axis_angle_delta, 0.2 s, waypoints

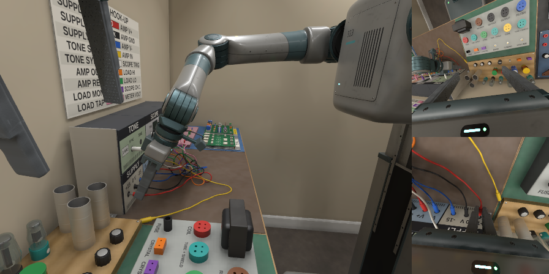R 668 95 52, 41 -1 -91, 1 100 0, 10. L 616 385 314, 3 -33 -94, 9 94 -33, 128. Base. Camera 463 610 367, 6 -96 -28, -100 -8 3

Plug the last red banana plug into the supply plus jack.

right position: 1.6 0.0 0.0; rotation: 0.67 -0.72 -0.18 0.2; gripper: 0.0
left position: 0.0 0.0 0.0
base: 0.0 0.0 0.0
